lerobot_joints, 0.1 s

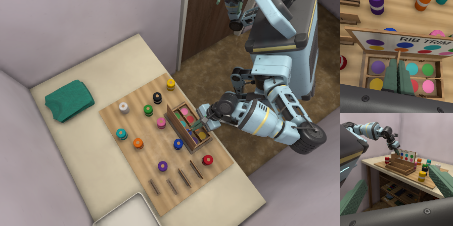R joints 67 7 -1 133 -78 85 -32, 371 -61 243, -12 99 2, 95 11 28, 110. L joints 97 130 -54 134 -100 69 64, 314 591 148, 40 43 -81, 74 -67 1, 2. Torso joints 277. Base. Camera 336 867 1051, 11 -31 -94, -93 -38 1
{"right_j1.pos": 67.4, "right_j2.pos": 7.1, "right_j3.pos": -0.6, "right_j4.pos": 132.8, "right_j5.pos": -78.3, "right_j6.pos": 85.2, "right_j7.pos": -32.0, "right_grip.pos": 100, "left_j1.pos": 97.2, "left_j2.pos": 129.6, "left_j3.pos": -54.1, "left_j4.pos": 133.7, "left_j5.pos": -99.7, "left_j6.pos": 68.9, "left_j7.pos": 63.7, "left_grip.pos": 2, "t1.pos": 277.2, "forward.pos": 0.0, "left.pos": 0.0, "turn_left.pos": 0.0}

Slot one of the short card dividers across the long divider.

{"right_j1.pos": 67.5, "right_j2.pos": 7.1, "right_j3.pos": -0.6, "right_j4.pos": 132.8, "right_j5.pos": -78.3, "right_j6.pos": 85.2, "right_j7.pos": -32.0, "right_grip.pos": 100, "left_j1.pos": 95.3, "left_j2.pos": 129.0, "left_j3.pos": -56.9, "left_j4.pos": 134.5, "left_j5.pos": -104.8, "left_j6.pos": 69.7, "left_j7.pos": 72.8, "left_grip.pos": 0, "t1.pos": 277.2, "forward.pos": -0.1, "left.pos": 0.0, "turn_left.pos": 0.0}
